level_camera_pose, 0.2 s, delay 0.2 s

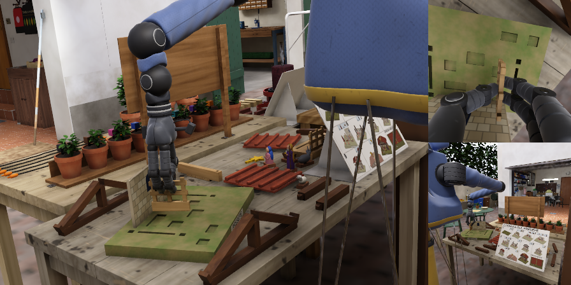R -155 415 1151, 0 100 -5, -21 -5 -98, 0, tips 0 -12 176, 15 10 177, -15 9 178. Base. Camera 554, -2 26 96, 100 9 0
R461604538500600495479495402000t500500500i500500500m500500500 B500500500

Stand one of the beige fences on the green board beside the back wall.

R452609527499600495472494404000t500517492i500488495m500486494
